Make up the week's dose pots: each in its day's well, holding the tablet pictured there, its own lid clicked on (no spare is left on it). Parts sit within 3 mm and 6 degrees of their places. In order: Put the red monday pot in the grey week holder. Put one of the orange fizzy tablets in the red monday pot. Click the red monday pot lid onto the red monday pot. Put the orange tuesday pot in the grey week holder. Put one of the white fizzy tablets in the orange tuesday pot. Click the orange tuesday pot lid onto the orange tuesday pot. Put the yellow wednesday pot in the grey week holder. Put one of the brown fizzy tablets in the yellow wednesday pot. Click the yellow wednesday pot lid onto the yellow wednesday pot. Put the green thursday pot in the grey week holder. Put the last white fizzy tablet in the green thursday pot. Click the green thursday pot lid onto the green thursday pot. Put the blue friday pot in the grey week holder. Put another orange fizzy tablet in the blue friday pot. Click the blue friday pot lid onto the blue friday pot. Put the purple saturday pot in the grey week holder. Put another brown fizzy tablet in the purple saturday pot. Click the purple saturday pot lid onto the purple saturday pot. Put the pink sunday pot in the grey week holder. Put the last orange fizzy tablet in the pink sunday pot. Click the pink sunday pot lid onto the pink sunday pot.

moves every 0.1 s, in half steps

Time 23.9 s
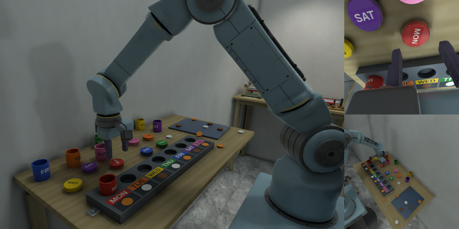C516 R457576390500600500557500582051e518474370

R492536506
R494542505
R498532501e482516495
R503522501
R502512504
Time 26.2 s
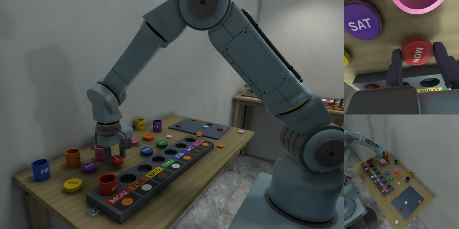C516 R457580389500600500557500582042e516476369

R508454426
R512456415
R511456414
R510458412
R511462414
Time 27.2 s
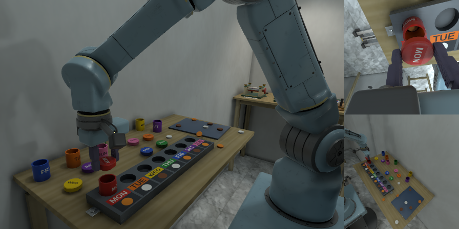C516 R461564354500600500557500582042e528467352

hold
hold
R501518502
R501536502
R498536501
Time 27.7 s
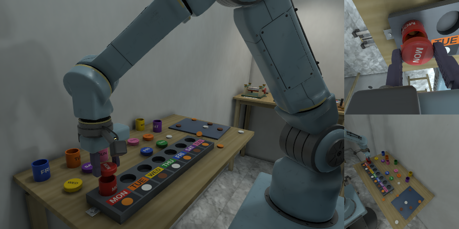C516 R461568354500600500557500582042e526469352

R500528500
R500528500
R500528500
R500524500
R500520500
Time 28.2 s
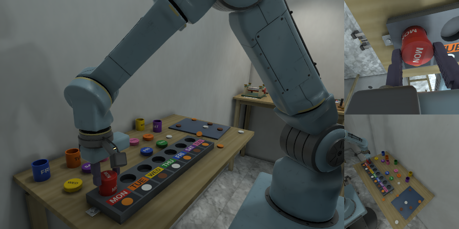C516 R461573354500600501557499582042e524471351

R501502502
R501486502
R500482500
hold
hold
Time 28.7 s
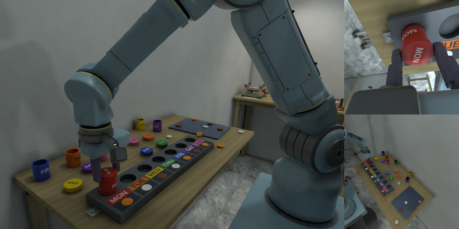C516 R461570354500600500557500582042e525470352

hold
R499504498
R498510496
R498510496
R499508498500500500510
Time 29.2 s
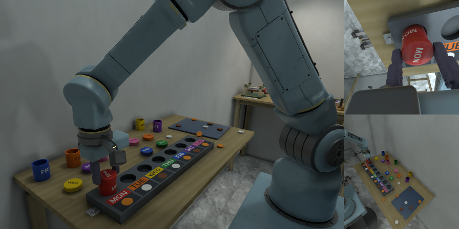C516 R461572353500600500557500582042e524470351

R500504500500500500507
hold
hold
hold
hold
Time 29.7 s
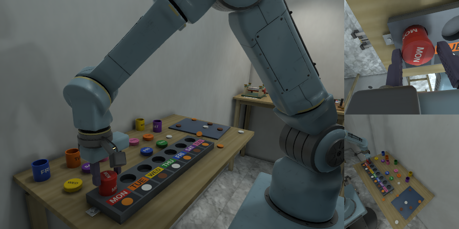C516 R461572353500600500557500582050e524471351

hold
R499494498
R497488497
R488476508
R477470522500500500497
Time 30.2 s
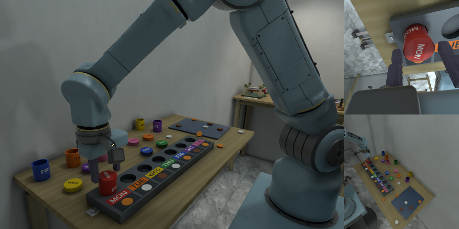C516 R460569354500600500557500582049e525470352

R457478544
R439494559
R432504567
R434504566
R434504566
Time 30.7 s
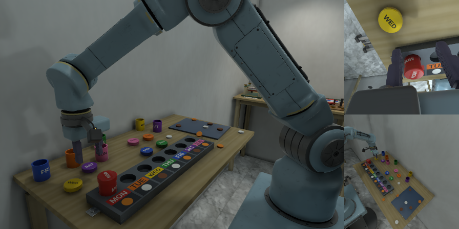C516 R444567369501600500557500582046e515477359

R432504567
R432504567
R435502565
R444502555
R456502542
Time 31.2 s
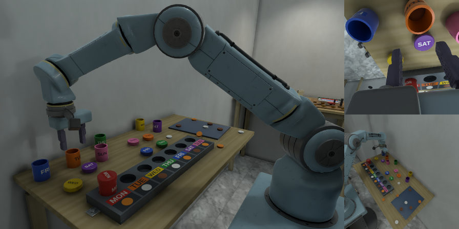C516 R427568387501600500557500582046e502492370

R477502522
hold
R500500500
hold
R501504502
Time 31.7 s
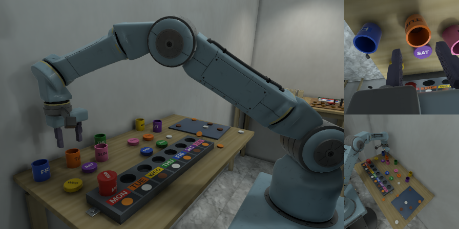C516 R423568390500600500557500582046e500495372

R501518506
R501534511
R502548508
R501552502
R501538502e490516493
